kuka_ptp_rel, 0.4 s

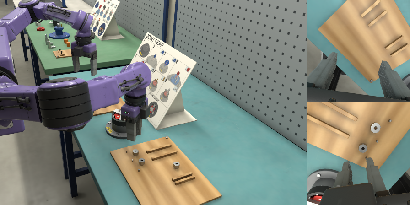R joints 130 60 48 117 78 90 -108, 450 -263 933, 0 1 -100, -77 -63 -1, 29. L joints 113 56 79 124 -40 -109 -37, 402 173 992, 0 0 -100, 66 -76 0, 76. Torso joints 710. Base. Camera 134 -986 1490, 41 77 -48, 90 -44 6

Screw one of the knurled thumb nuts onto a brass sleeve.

R: PTP_REL {A1 -2.09, A2 1.63, A3 0.16, A4 0.41, A5 -2.15, A6 -1.19, A7 0.08}
L: PTP_REL {A1 0.25, A2 -0.02, A3 0.05, A4 0.10, A5 0.28, A6 -0.15, A7 0.20}
SET_torso({t1 -1.1})
